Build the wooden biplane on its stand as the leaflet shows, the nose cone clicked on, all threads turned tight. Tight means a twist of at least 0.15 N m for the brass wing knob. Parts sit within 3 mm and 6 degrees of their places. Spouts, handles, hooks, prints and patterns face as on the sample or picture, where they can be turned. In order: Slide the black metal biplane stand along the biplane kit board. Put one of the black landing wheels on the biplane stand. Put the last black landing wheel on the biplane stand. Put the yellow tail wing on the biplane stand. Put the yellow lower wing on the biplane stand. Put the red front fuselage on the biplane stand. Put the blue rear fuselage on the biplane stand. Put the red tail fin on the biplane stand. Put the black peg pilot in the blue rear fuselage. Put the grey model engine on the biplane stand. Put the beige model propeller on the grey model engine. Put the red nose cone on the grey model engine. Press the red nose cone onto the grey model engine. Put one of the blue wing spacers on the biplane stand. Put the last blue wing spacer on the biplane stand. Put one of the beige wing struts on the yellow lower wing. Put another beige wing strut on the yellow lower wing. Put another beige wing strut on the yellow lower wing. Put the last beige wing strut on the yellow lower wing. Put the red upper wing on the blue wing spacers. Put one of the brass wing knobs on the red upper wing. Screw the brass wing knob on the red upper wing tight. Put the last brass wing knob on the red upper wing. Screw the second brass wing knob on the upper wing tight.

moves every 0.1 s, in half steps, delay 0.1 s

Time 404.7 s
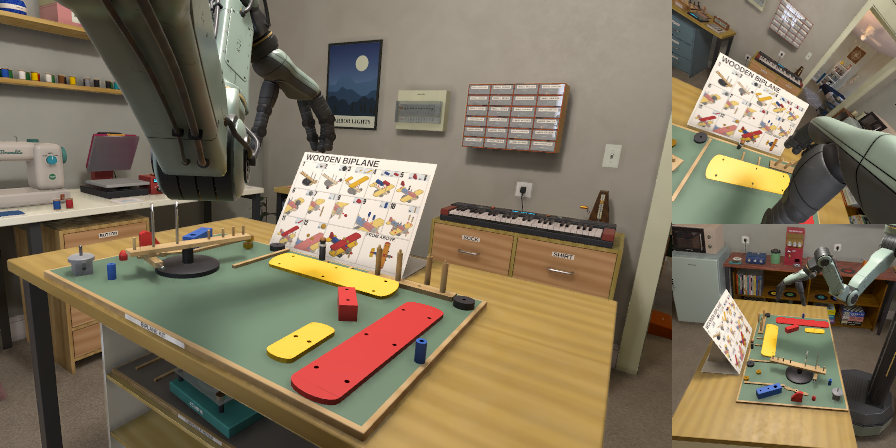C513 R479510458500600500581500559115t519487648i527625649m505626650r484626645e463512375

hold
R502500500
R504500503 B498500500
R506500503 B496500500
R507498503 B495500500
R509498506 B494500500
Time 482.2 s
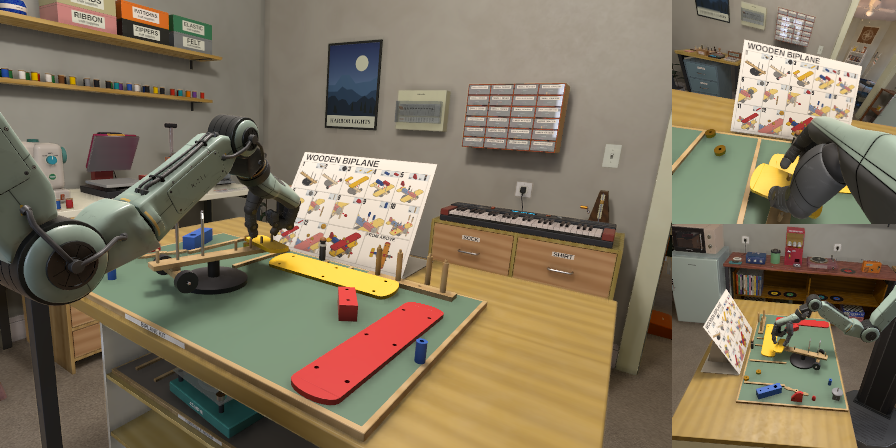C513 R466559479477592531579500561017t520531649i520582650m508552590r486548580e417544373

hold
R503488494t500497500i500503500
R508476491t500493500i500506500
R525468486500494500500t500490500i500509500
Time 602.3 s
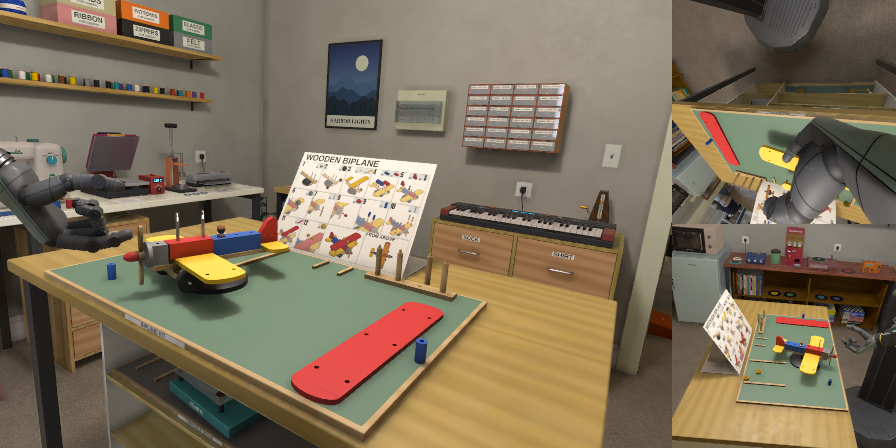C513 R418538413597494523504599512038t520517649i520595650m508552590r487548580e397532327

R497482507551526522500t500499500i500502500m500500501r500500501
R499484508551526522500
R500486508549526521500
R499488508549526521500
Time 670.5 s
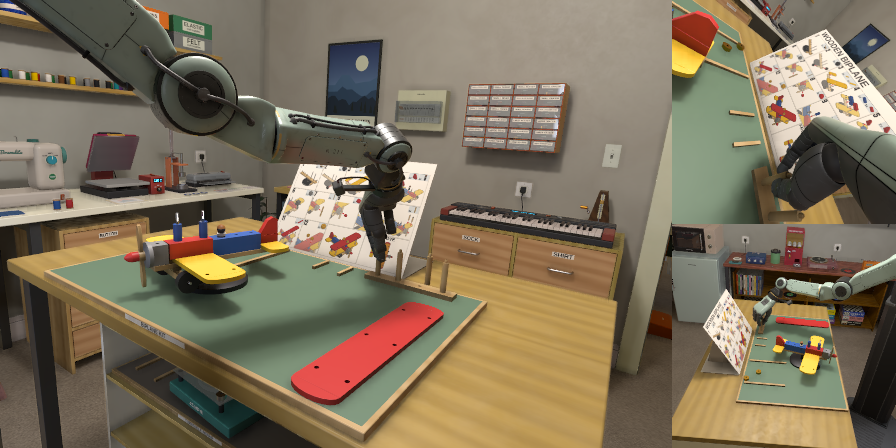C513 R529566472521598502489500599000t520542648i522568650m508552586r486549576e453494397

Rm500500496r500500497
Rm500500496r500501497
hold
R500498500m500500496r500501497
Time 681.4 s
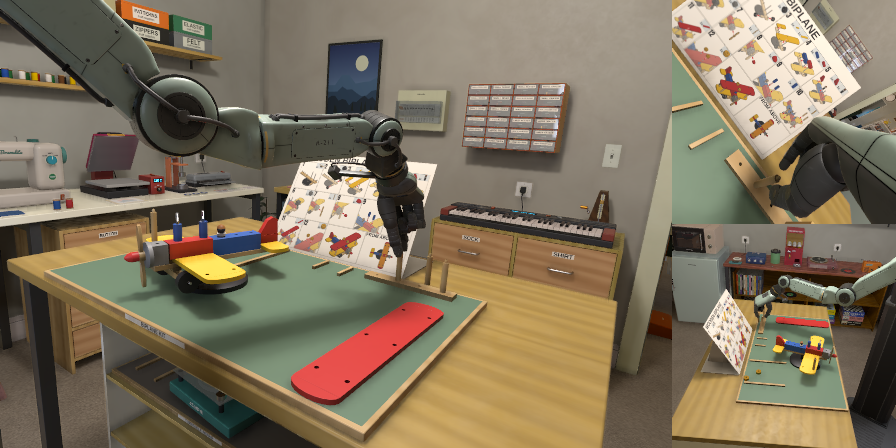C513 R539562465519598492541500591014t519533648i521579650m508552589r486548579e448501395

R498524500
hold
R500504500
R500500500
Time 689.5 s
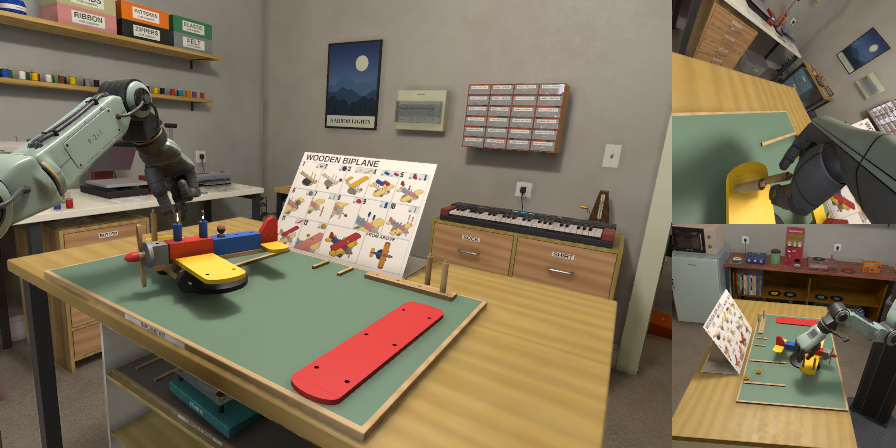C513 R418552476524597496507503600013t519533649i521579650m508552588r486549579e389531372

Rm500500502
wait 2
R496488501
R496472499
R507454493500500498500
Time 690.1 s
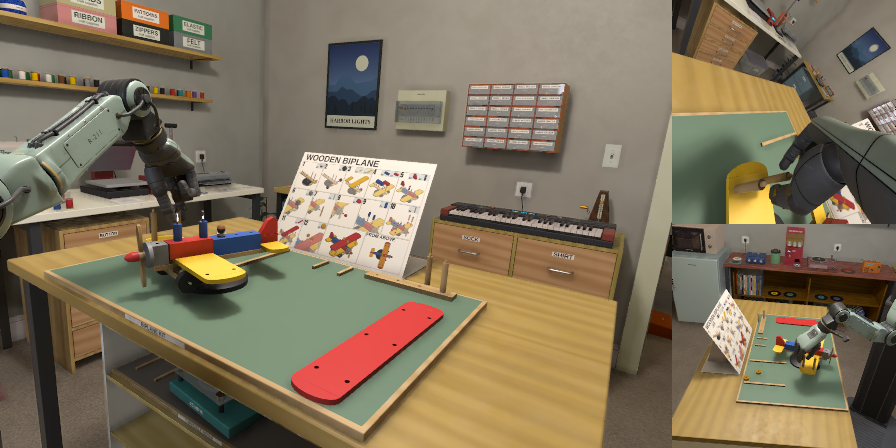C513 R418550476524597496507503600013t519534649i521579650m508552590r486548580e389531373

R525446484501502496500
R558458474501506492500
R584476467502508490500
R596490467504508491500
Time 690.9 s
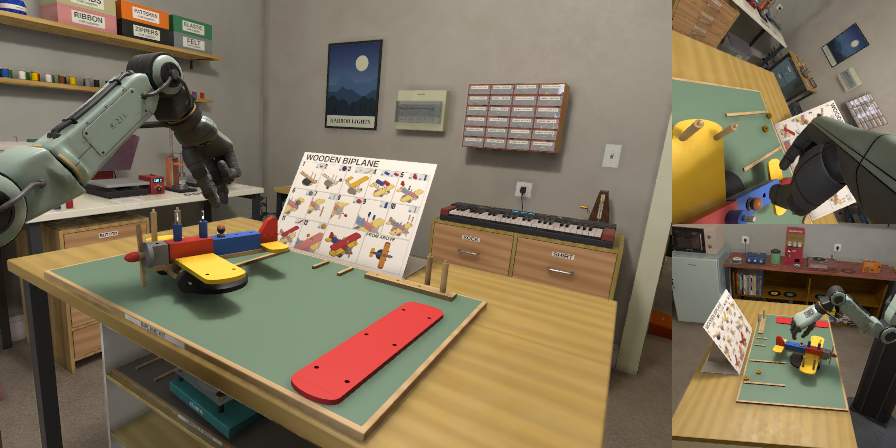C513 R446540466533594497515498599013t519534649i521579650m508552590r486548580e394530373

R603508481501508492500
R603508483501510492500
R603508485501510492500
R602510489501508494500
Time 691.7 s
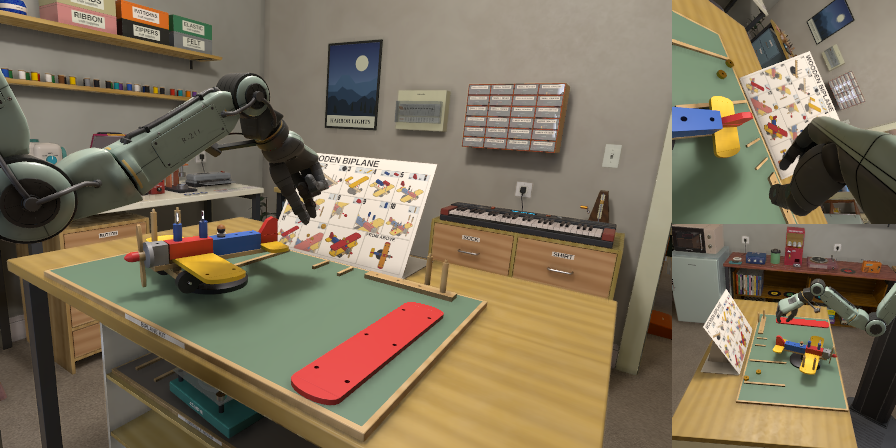C513 R496544458541591493528495596013t519534649i521579650m508552590r486548580e412526380

R606510502501508496500
R605510504500508498500
R604510507498508500500
R604512509498508500500
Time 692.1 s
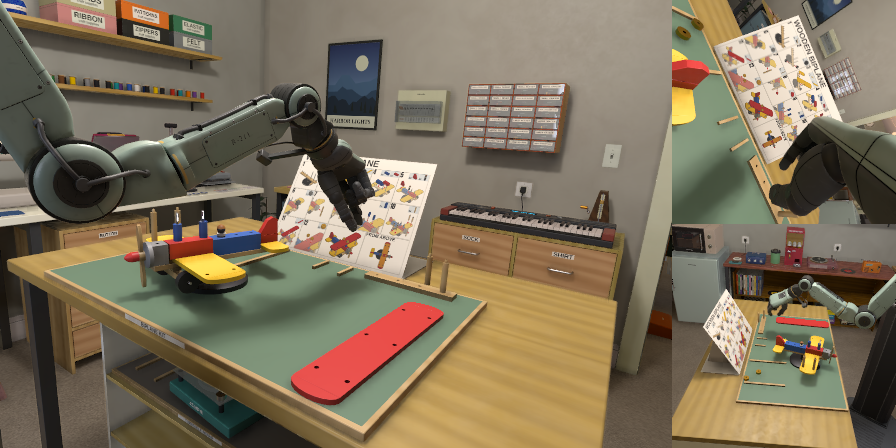C513 R519547458541591489534496594013t519534649i521579650m508552590r486548580e426519386

R602514511498506500500
R591514515498504500500
R583512516500504500500
R572516516500504502500
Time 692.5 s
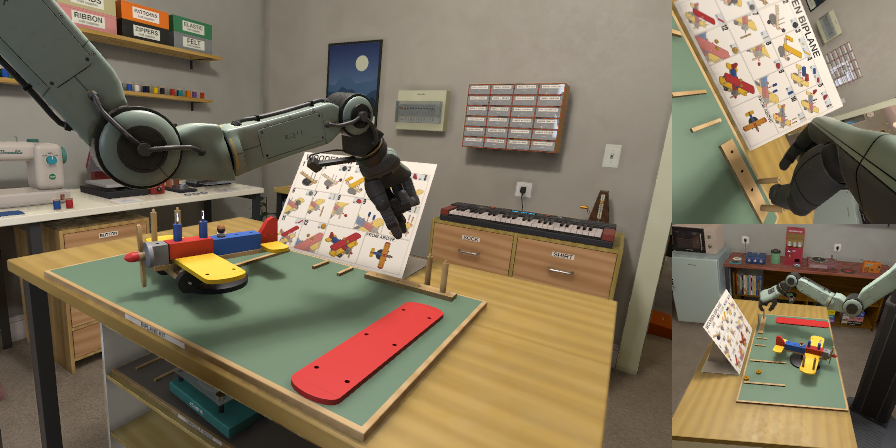C513 R541550460539591485539498592013t519534649i521579650m508552590r486548580e442507393

R560520515
R546522515498502502500
R526520511
R509518506
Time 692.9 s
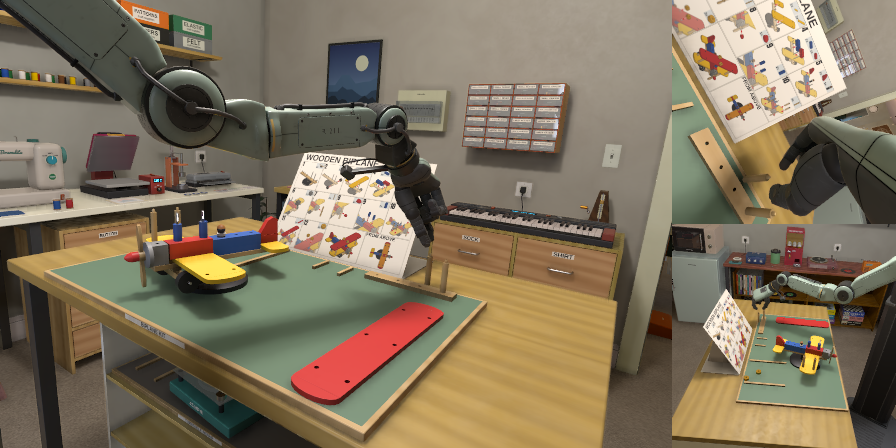C513 R554555462537591483541501591013t519534649i521579650m508552590r486548580e452495397

R499516504
R497508504
hold
R500502502
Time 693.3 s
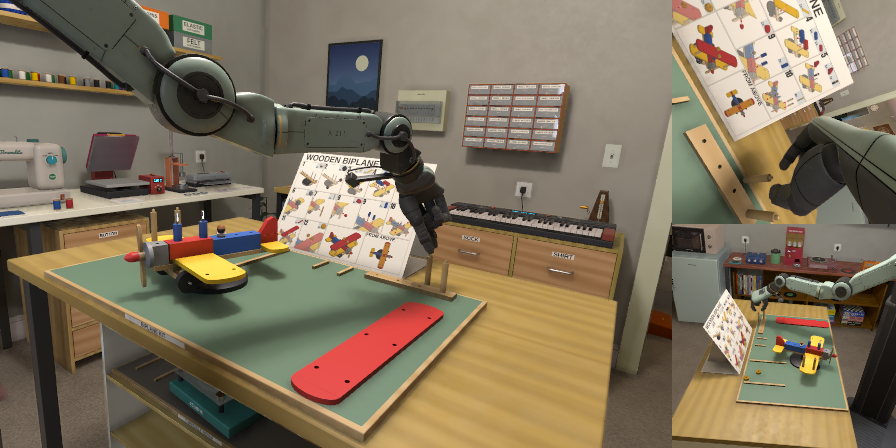C513 R554557463537591483541500591013t519534649i521579650m508552590r486548580e452494398

hold
hold
R498500500
R498512500
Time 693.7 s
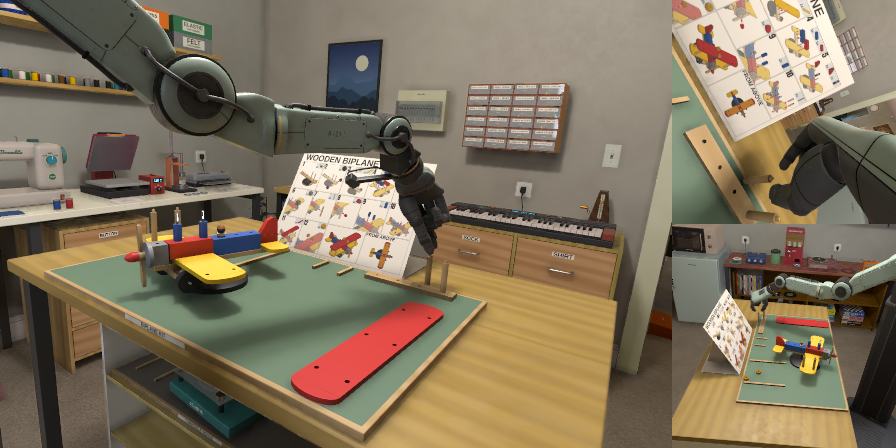C513 R554558463537591483541500591013t519534649i521579650m508552590r486548580e452494398

R498526500
R500532500
R500530500
R500528500
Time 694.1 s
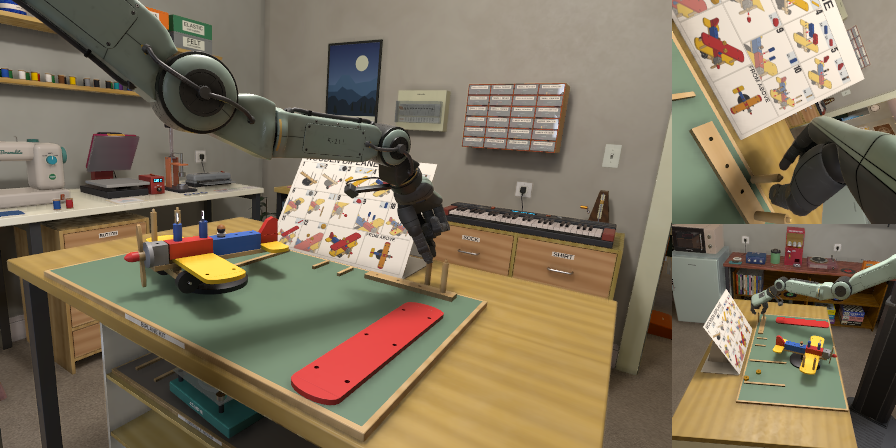C513 R554564463537591483541500591013t519534649i521579650m508552590r486548580e453493398

R498524500
R498512500
hold
R500500500
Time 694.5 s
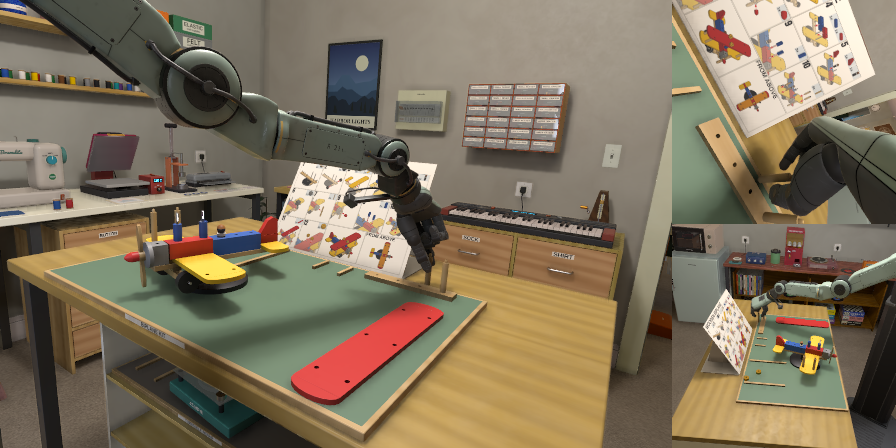C513 R554567463537591483541500591013t519534649i521579650m508552590r486548580e454492399

hold
hold
Rt500502500
Rt500506500i500496500
hold
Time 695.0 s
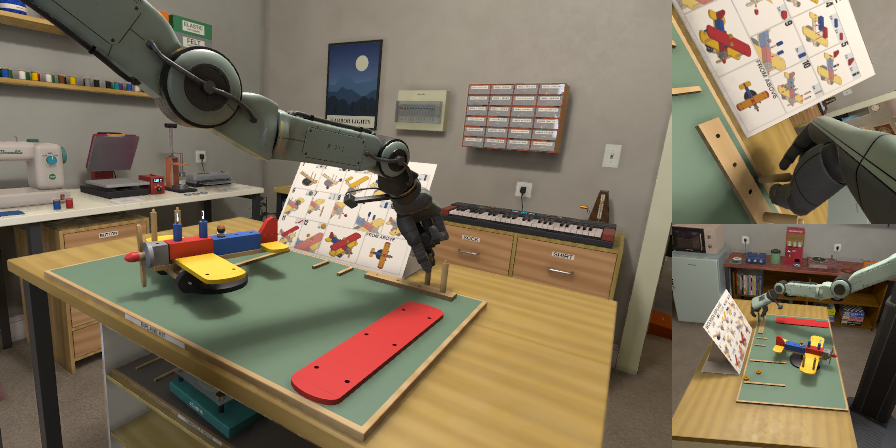C513 R554567463537591483541500591010t520536649i521578650m508552590r486548580e454492399

Rt500505500i500496500
Rt500505500i500496500
Rt500505500i500496501
Rt500505500i501496500
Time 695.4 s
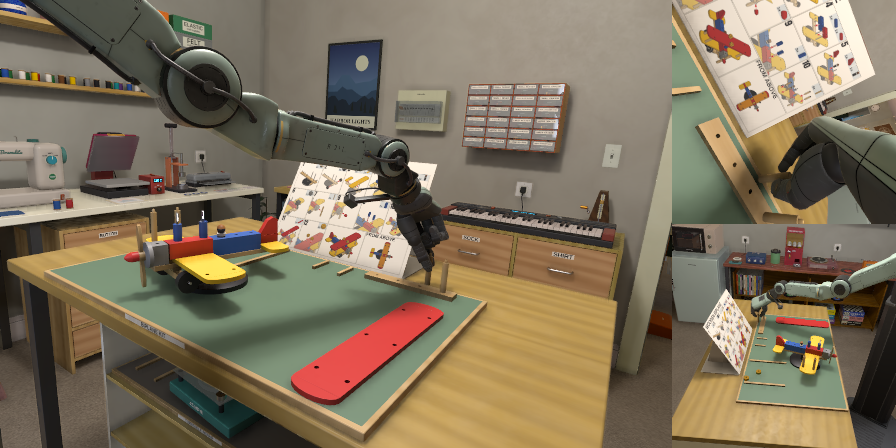C513 R554567463537591483541500591002t520542649i521573650m508552590r486548580e454492399

Rt500505500i501494500
Rt500503499i501496499
Rt501507497i501492497m500500498r500500498
Rt501511496i501489496m500499496r500500496
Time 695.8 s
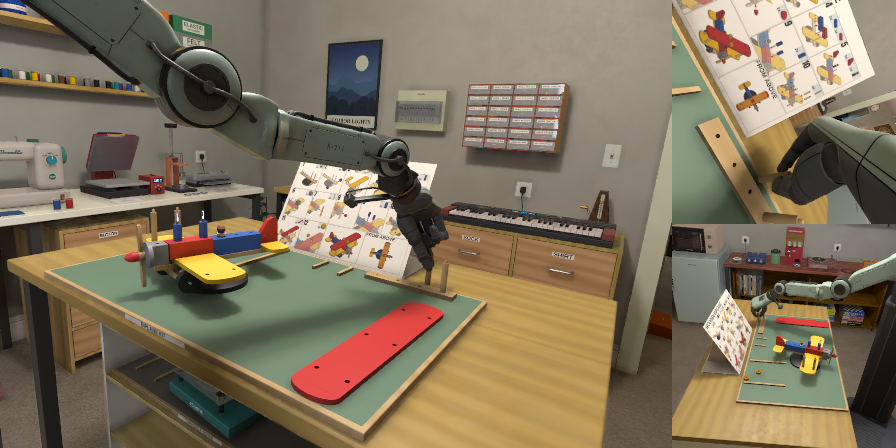C513 R554567463537591483541500591000t520544649i522571650m508552589r486548579e454492399

Rt501512496i501489496
Rm500500496r500500496
Rm500500496r500500497
Rm500500496r500500497
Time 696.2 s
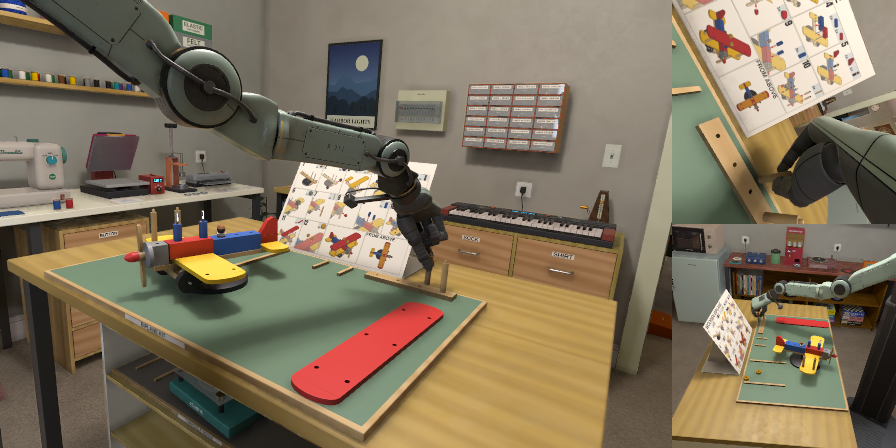C513 R554567463537591483541500591000t519544649i521570650m508552584r486548574e454492399

Rm500500496r500501497
hold
R500496500m500500496r500501497
R500486500
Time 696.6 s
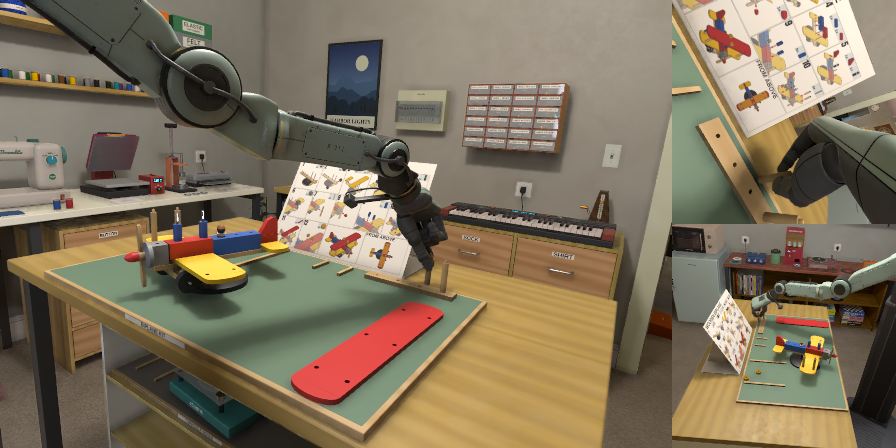C513 R554567463537591483541500591000t519544649i521570650m508552579r486549571e454492399

R498474500m500501497r500501497
R487466495
R475462491500504500500
R468460488500506500500t502511497m500501499r500502499
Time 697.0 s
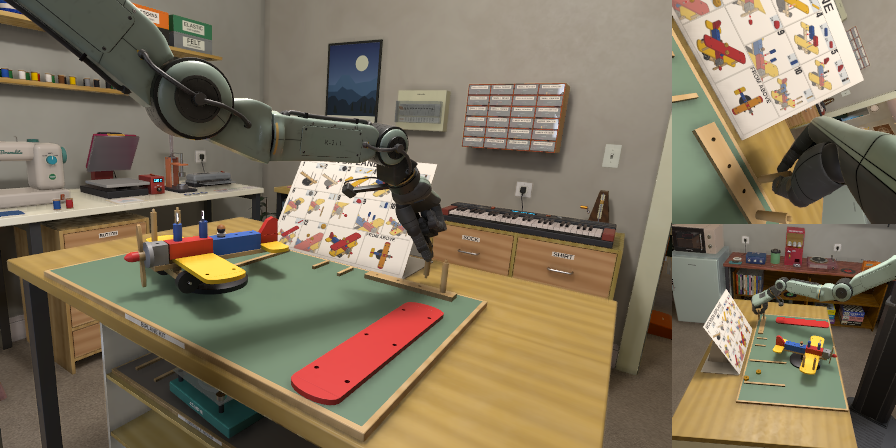C513 R552560462537591483542500591000t519544649i521570650m508553577r486550568e449498397

R458464484500508500500
R449472478500510500500
R444474475500512500500
R434474473500514502500
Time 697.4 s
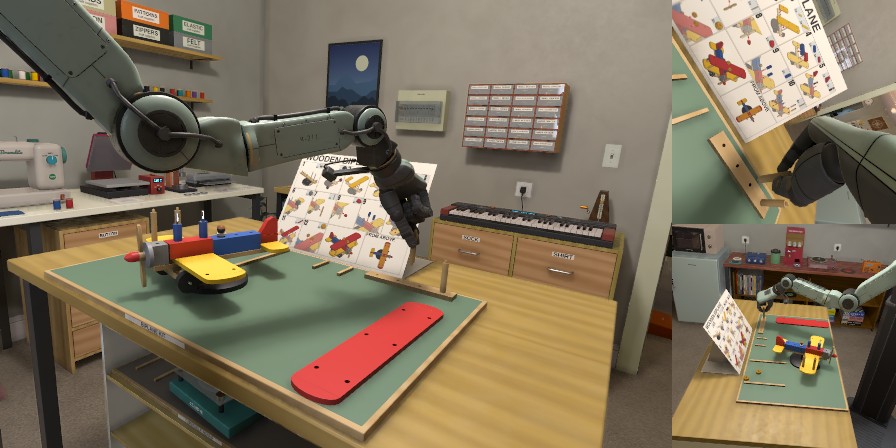C513 R541553458536591481548499588000t520544649i521570650m508554576r486552567e439509392

R422474471498516502500
R415476466498518502500
R409478465498518502500
R407480464498518502500
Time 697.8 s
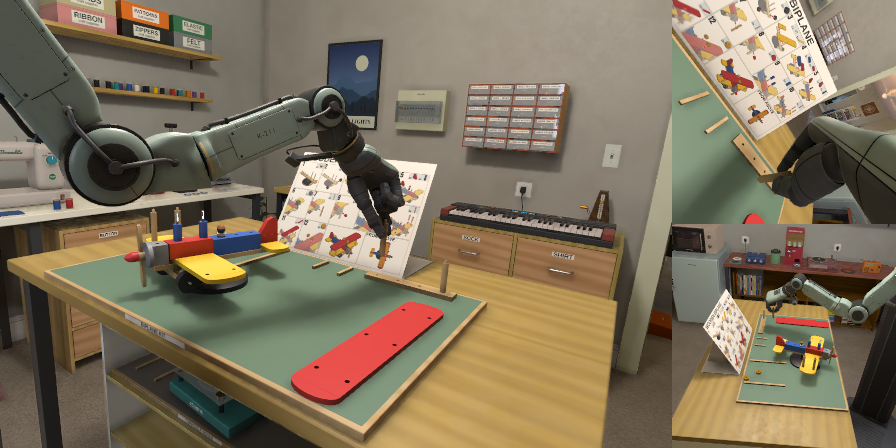C513 R525548451534591477557499582000t520544649i521570650m508554576r486552567e428517388

R407482462498518502500
R407484462498520502500
R407484462498520502500
R407486462498518502500
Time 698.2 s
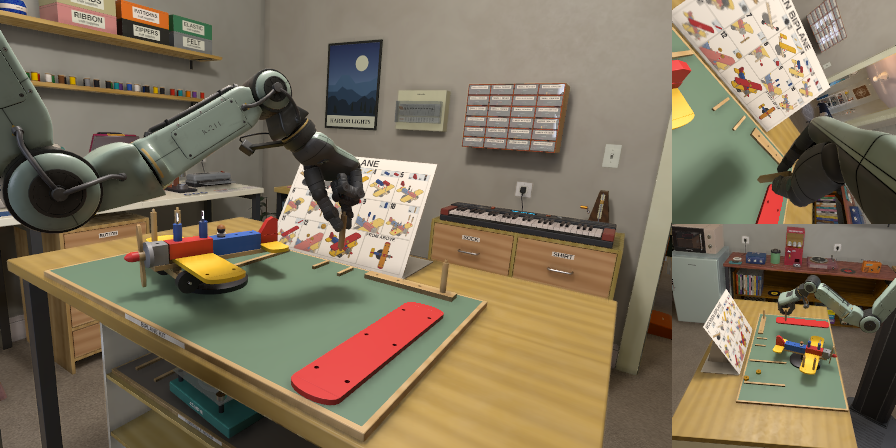C513 R501543442530591472569499572000t520544649i521570650m508554576r486552567e410526380

R407490464500518502500
R407492464498520502500
R407492462498520502500
R405494462498520502500
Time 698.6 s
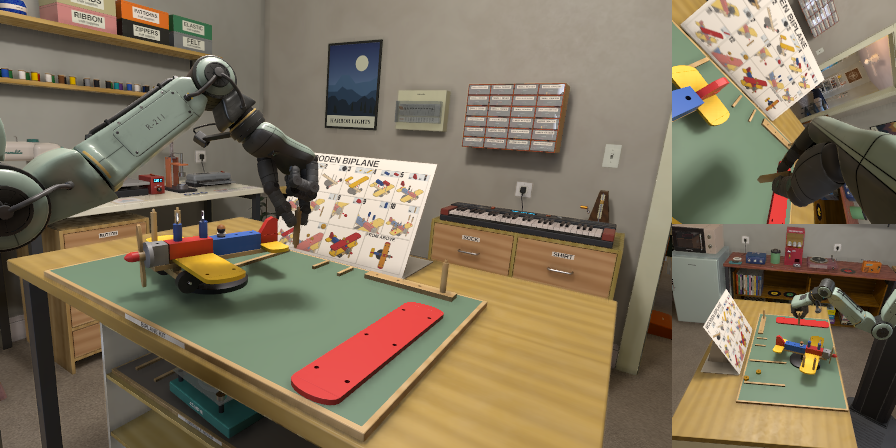C513 R483541435526591469578499563000t520544649i521570650m508554576r486552567e401529374

R405498462498520502500
R407504464498518502500
R409510465498518502500
R420520469498516502500
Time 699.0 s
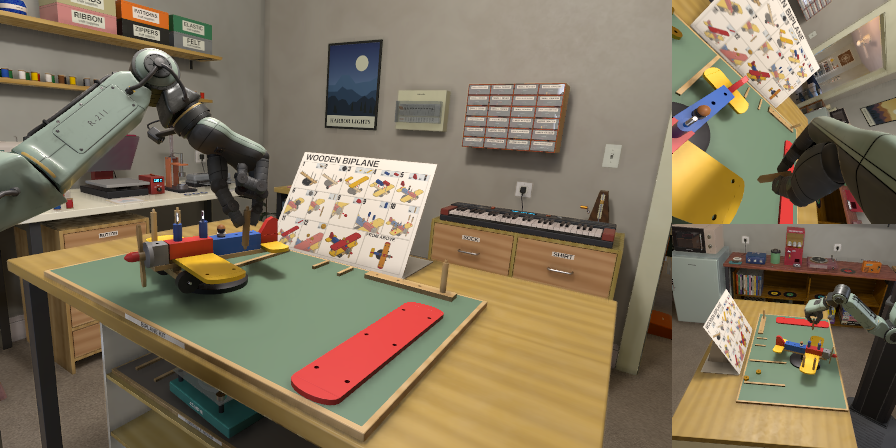C513 R460541425521591465587499550000t520544649i521570650m508554576r486552567e388532362

R439530476500514502500
R464532485t503512496
R485528493
R496520499498502502500
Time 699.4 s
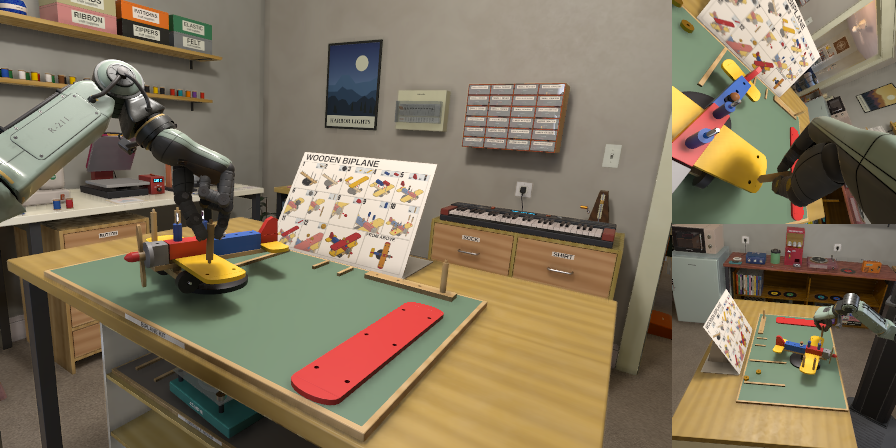C513 R451547421519591464589499545000t520545649i521570650m508554576r486552567e384532354

R500512502
hold
R500502500
hold
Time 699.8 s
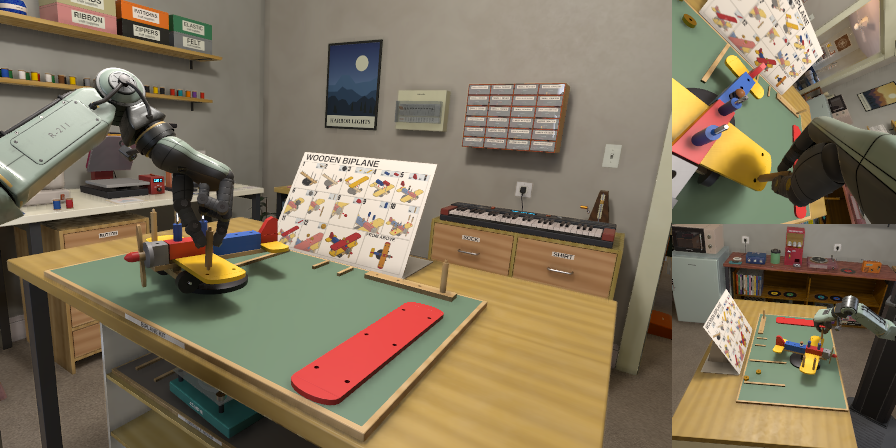C513 R451549422518591463590500544000t521545649i521570650m508554576r486552567e384532354

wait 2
R498502500500500498500
R496502497501500496500
R494504497501500494500t501511497
R494504497503500494500
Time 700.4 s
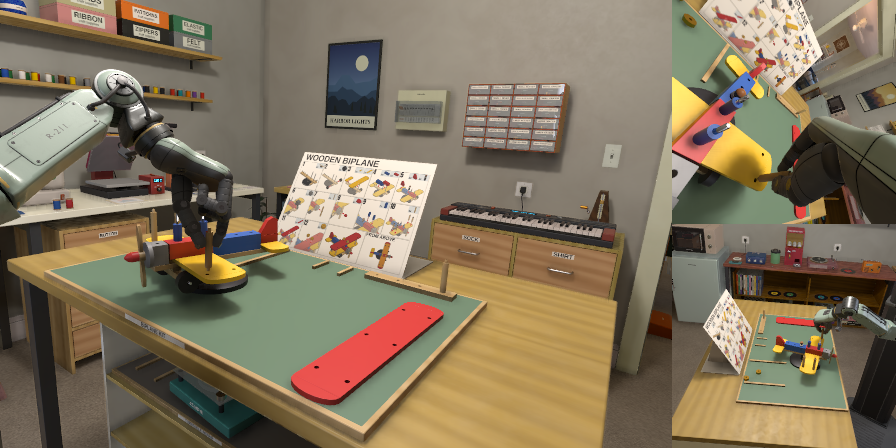C513 R450549421519591464590498544000t521545649i521570650m508554576r486552567e384532353

R494504497
R496504499500500498500
R500506500
R500506500
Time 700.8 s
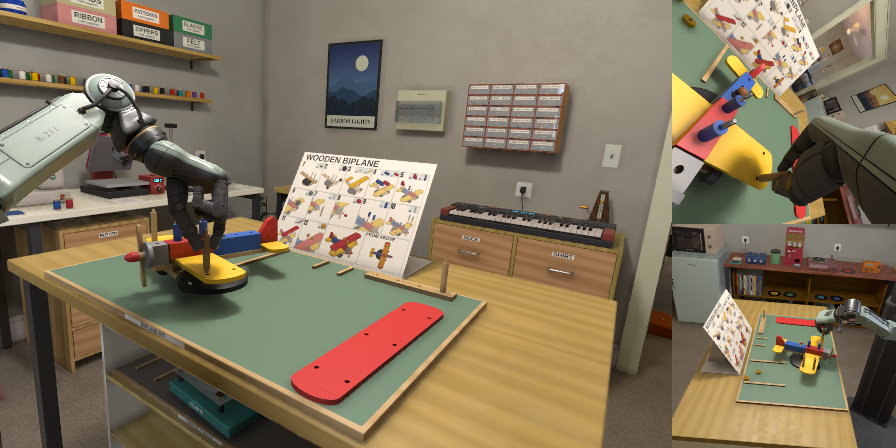C513 R449550421522591465590495544000t520545649i521570650m508554576r486552567e383532351

R500508500
R500508500
hold
hold
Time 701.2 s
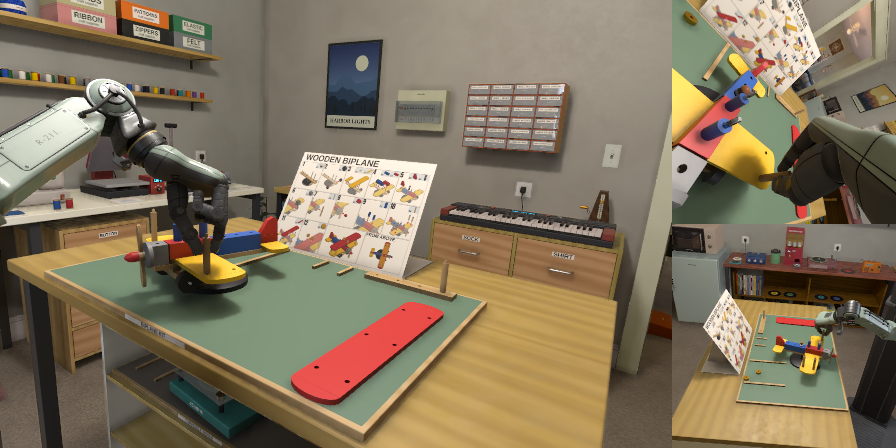C513 R449552421522591465590495544000t520545649i521570650m508554576r486552567e383532350

R500500500
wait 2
Rt500507498i501493498
Rt500502500i500498500
Rt500499500i500501500
hold
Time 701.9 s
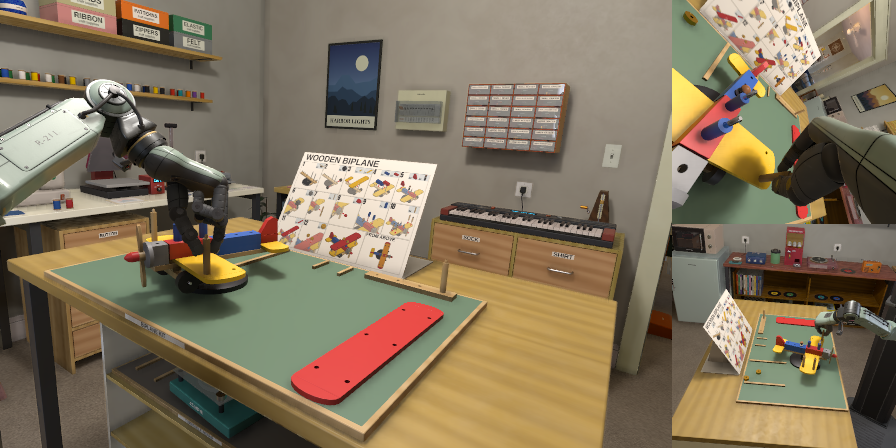C513 R449552421522591465590495544000t520544649i521571651m508554576r486552567e383532350

Rt500499499i500501499
hold
Rt500496500i499504500
Rt500491500i499507500m500499505r500498505
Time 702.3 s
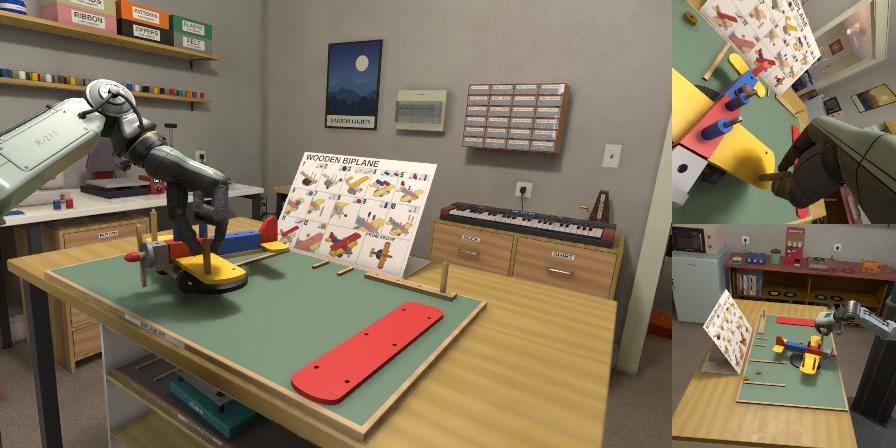C513 R449552421522591465590495544002t520542648i521573650m508554576r486552567e383532350

Rr500498506
Rm500499509r500499506
Ri500500501m500500505r500499506
Ri500499500m500501505r500499506
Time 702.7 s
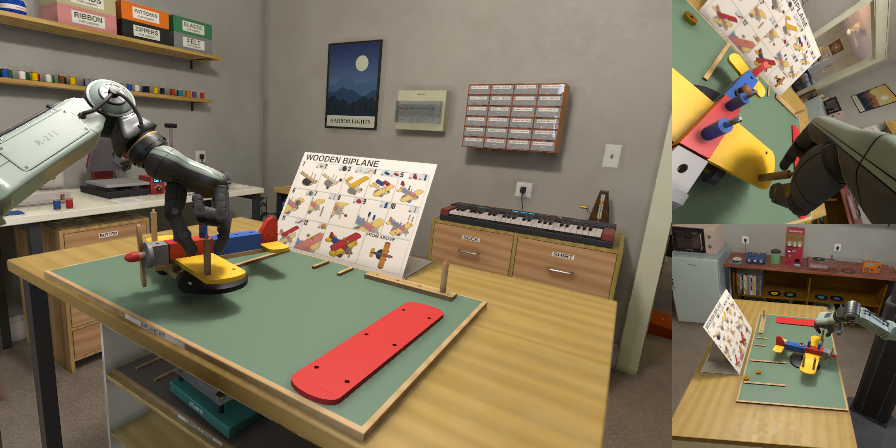C513 R449552421522591465590495544013t520534648i520580650m508552584r486550574e383532350

Ri500499500m500500503r500498505
Rm500500503
Rm500500502
Rm500500502
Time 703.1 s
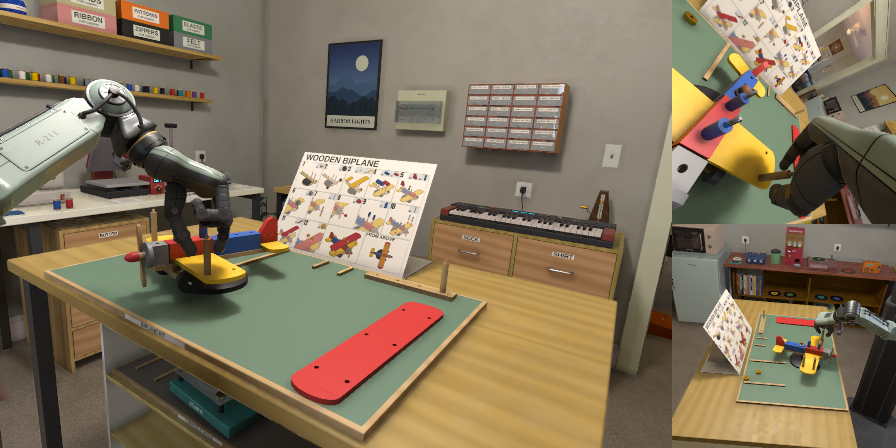C513 R449552421522591465590495544013t520534648i520579650m508553588r486548579e383532350

hold
R500496502
R497486506
R497470514
R507452526502502500500
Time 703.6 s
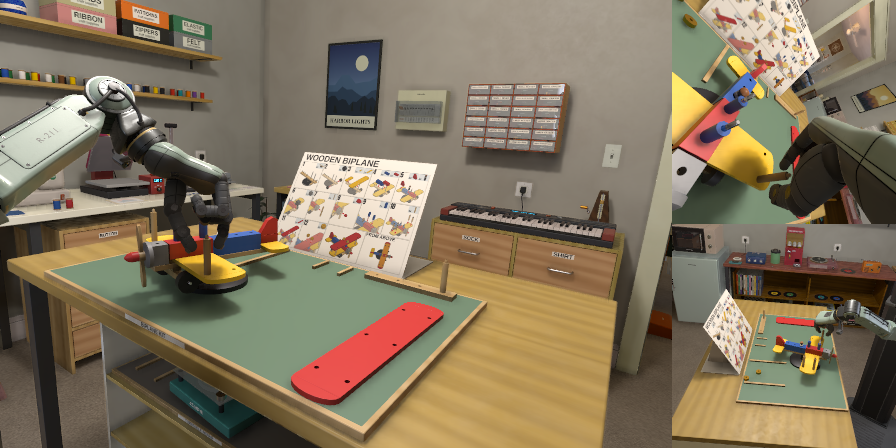C513 R449548422522591465590495544013t520534648i520579650m508552589r486548579e384532352

R528444536504506501500
R560456540508510501500
R586472541512510502500
R599486535511510504500
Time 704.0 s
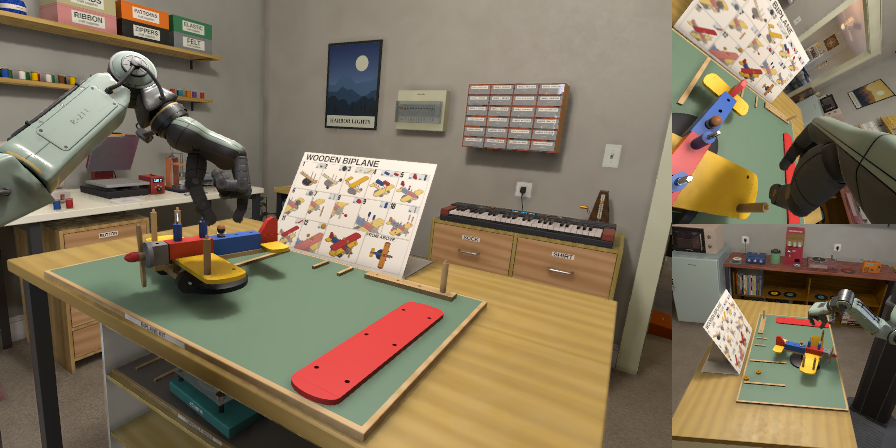C513 R461539431519593469592494538013t520534648i520579650m508552589r486548579e391531368

R602494529511510504500
R603500526514510503500
R603504524516508503500
R603506524516508503500
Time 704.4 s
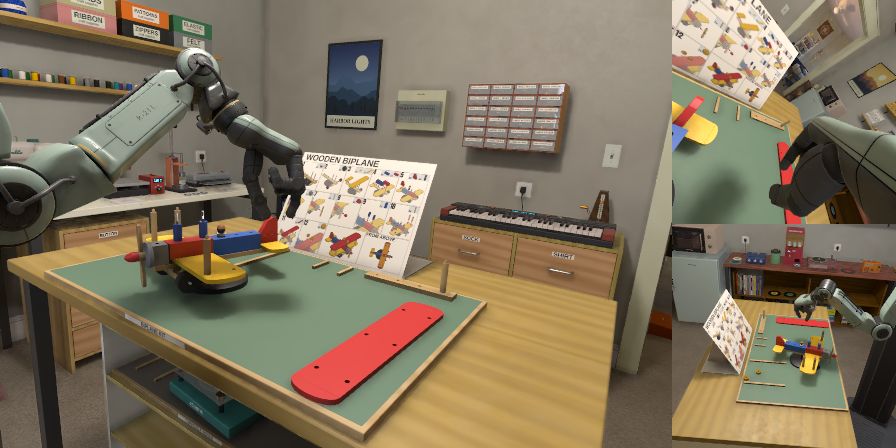C513 R483539437513596477595495530013t520534648i520579650m508552589r486548579e403528379

R604508522516508503500
R604510520518506503500
R605512518518506503500
R603512515516508503500
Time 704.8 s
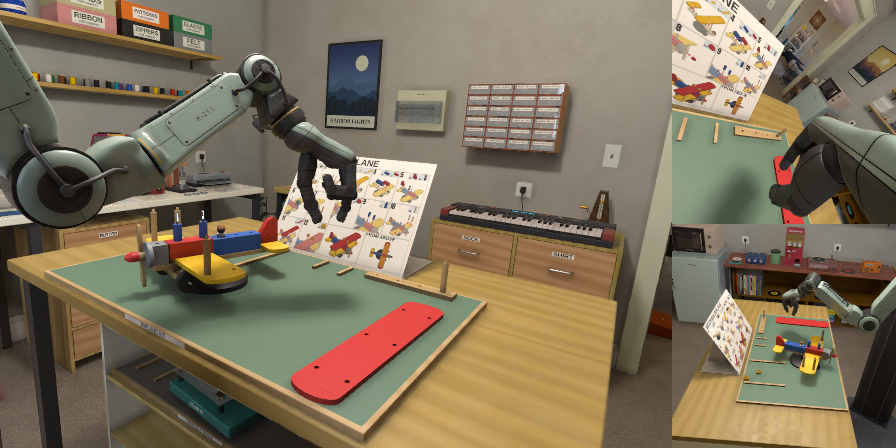C513 R507541442508599487597496524013t520534648i520579650m508552589r486548579e417523385

R603512515516508503500
R603514515518508503500
R603518515518508503500
R603520513518508503500
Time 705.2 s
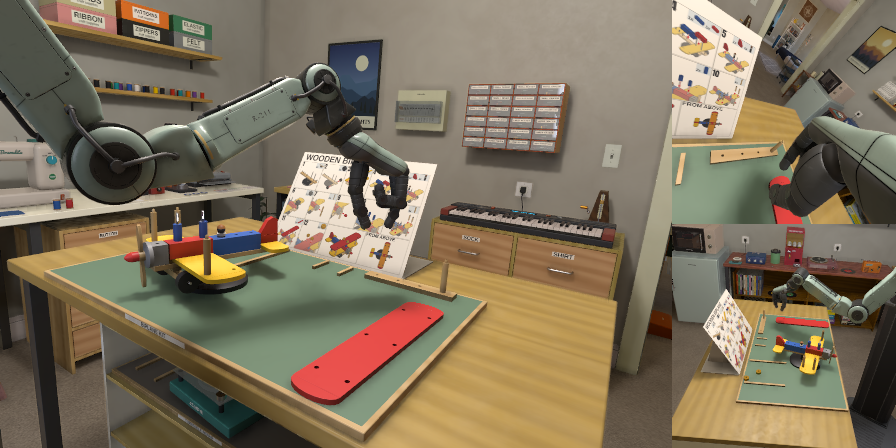C513 R529544446503600498598497518013t520534648i520579650m508552589r486548579e432514389

R599520513518506503500
R590520511514506503500
R582522507512506502500
R572526507512506500500
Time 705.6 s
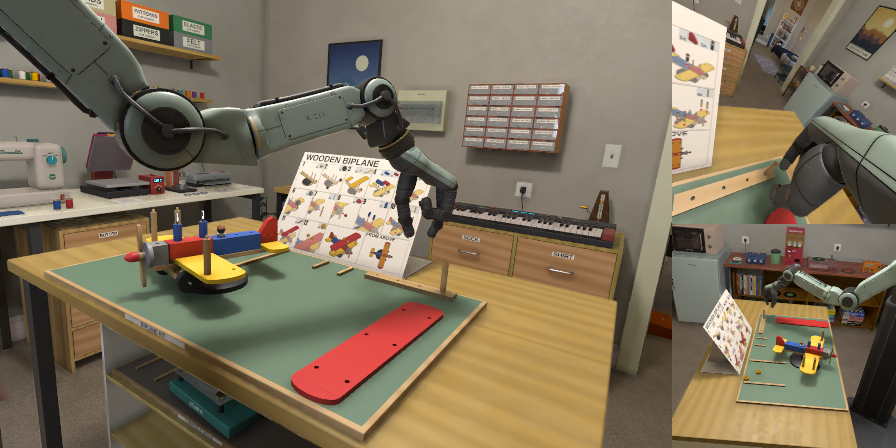C513 R548548449499600507599500514013t520534648i520579650m508552589r486548579e444506392

R560530507510504500500
R542530504506502499500
R522526502504502499500
R506524503
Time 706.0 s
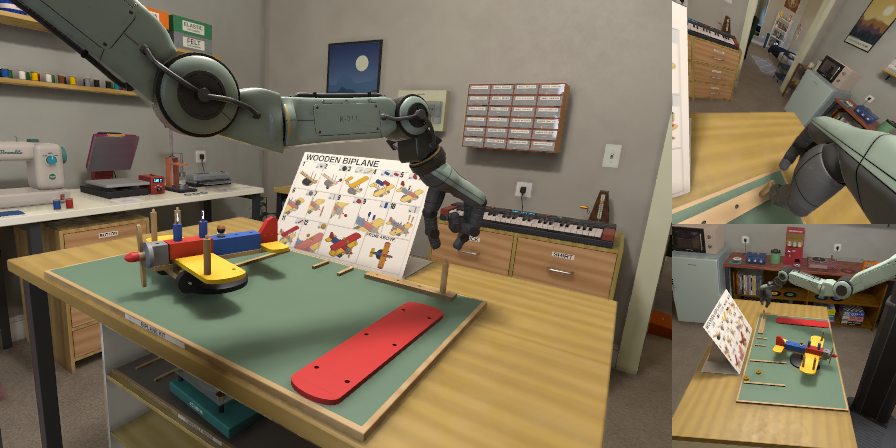C513 R560554450498599513599500511013t520534648i520579650m508552589r486548579e456494394

R498516502
R498510502
R498506500
hold
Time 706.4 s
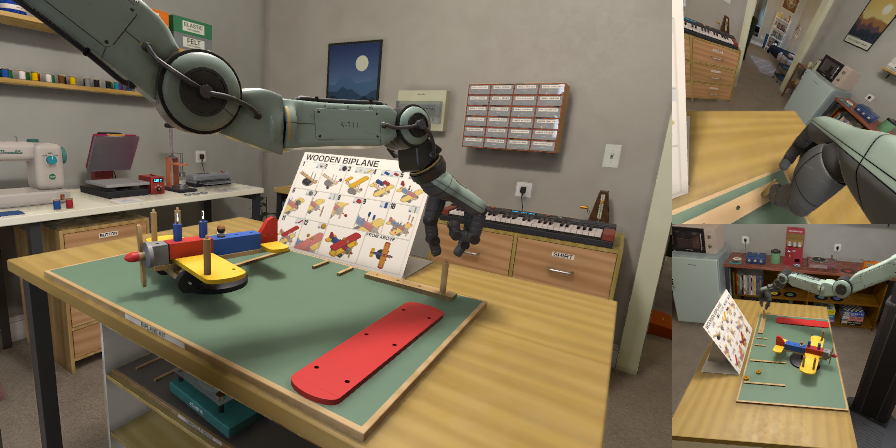C513 R560557450499599514599500511013t520534648i520579650m508552589r486548579e455494394

hold
R500512500
R498526500
R498532500
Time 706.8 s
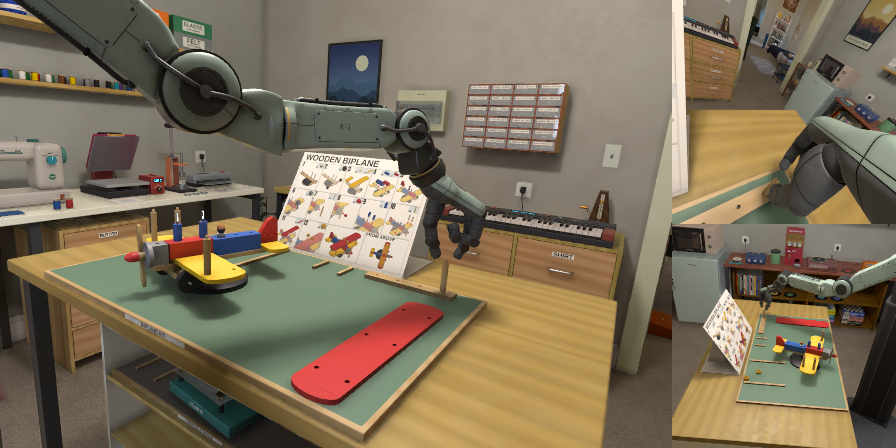C513 R560559450499599514599500511013t520534648i520579650m508552589r486548579e456493394

R500534500
R500530500
R498524500
R498512500
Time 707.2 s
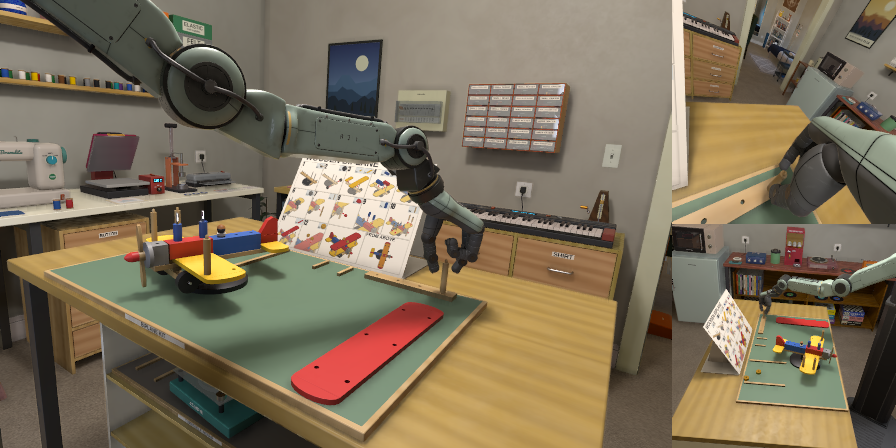C513 R560566450499599514599500511013t520534648i520579650m508552589r486548579e457492394

hold
hold
Rt500501500i500498500
Rt500504500i501495500
Ri501495500
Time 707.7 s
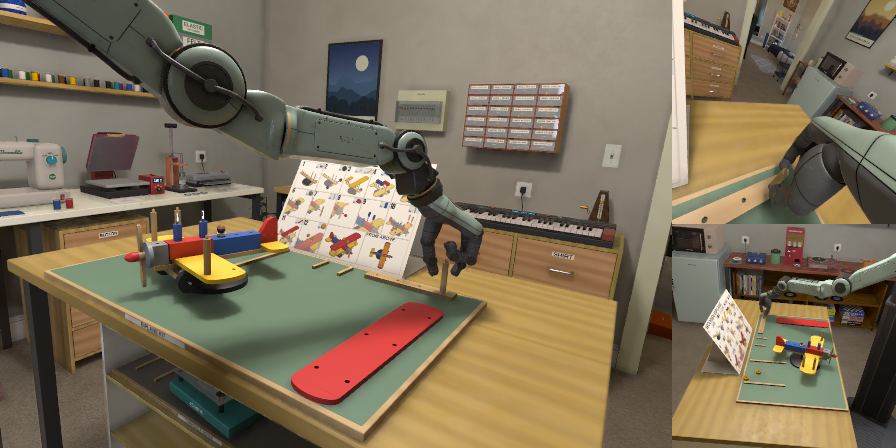C513 R560567450499599514599500511011t520535648i521577650m508552589r486548579e457492394

Rt499504500i500495500
Rt499504500i500495500
Ri501495500
Rt500504500i501494500
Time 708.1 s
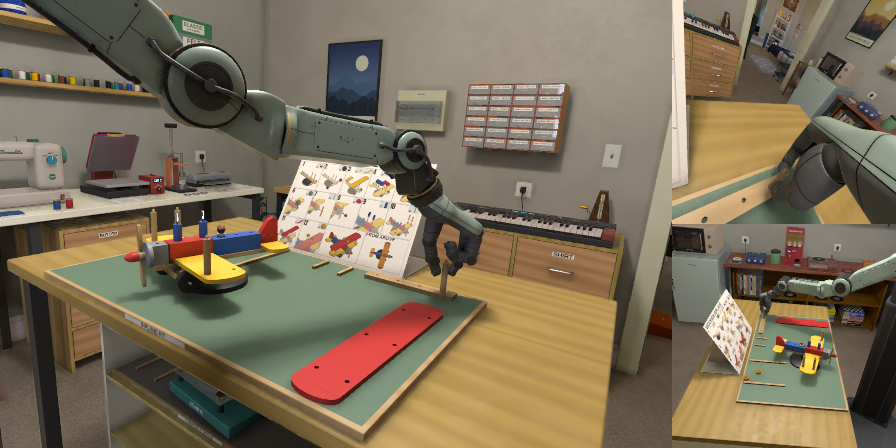C513 R560567450499599514599499511003t519539649i521571650m508552589r486548579e457492394

Rt500504500i500494500
Rt500501500i500498499
Rt501505498i501494497m500500499r500501499
Rt502510497i502490496m500499496r500500496
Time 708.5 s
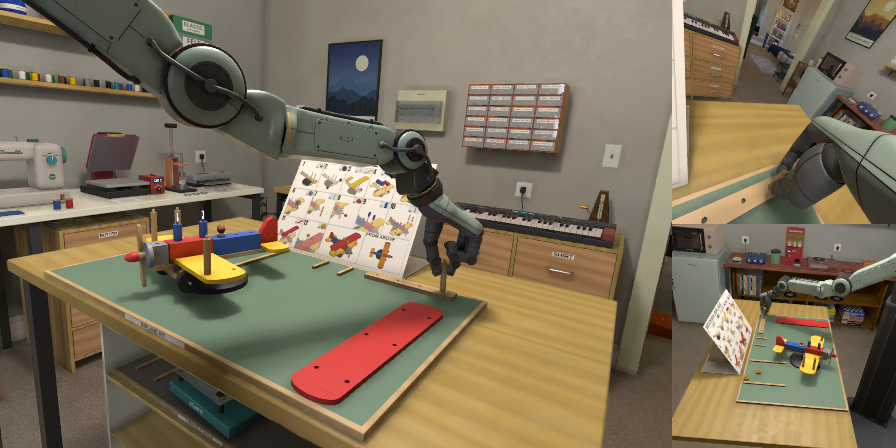C513 R560566450499599514599499511001t519540649i522568651m508552589r486548579e457492394

Rt502512496i502489496
Rt501511497m500500496r500500496
Rm500500496r500500497
Rm500500496r500500497
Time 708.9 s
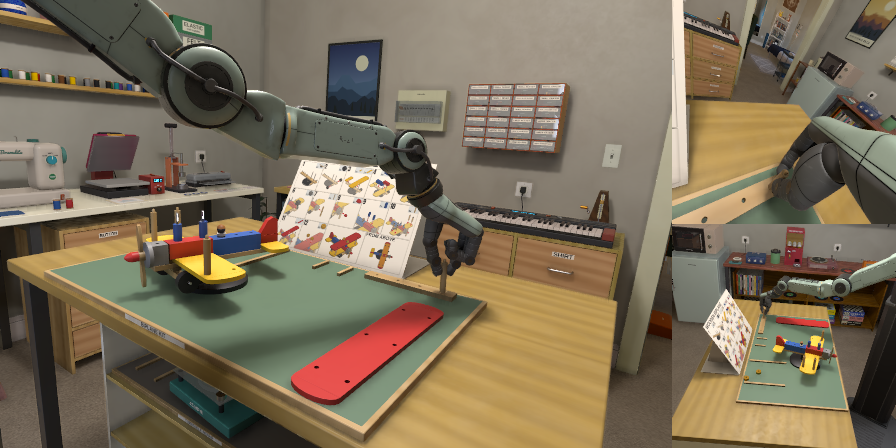C513 R560567450499599514599499511000t519542648i522567650m508552584r486548574e457492394

Rm500500496r500501497
hold
R500498500m500500496r500501497
R500486500
